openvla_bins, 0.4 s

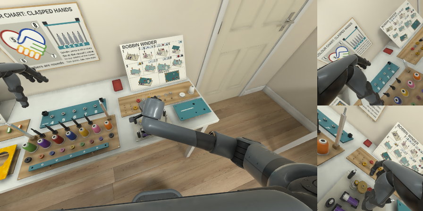R -68 55 688, 0 62 79, -33 -74 58, 29, tips 17 15 108, 27 77 109, 6 44 75, -13 40 67. L -435 -52 449, -1 62 79, 9 78 -61, 96, tips 17 13 122, 29 -106 123, 6 -107 125, -18 -107 121. Base. Head -5 52. Camera 646, 0 -62 -79

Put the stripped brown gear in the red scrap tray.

128 137 140 128 128 128 78 128 128 128 128 128 128 128 128 128 128 128 128 128 128 128 128 128 128 255 128 128 128 128 128 128 128 128 128 128 128 128 128 128 128 128 128
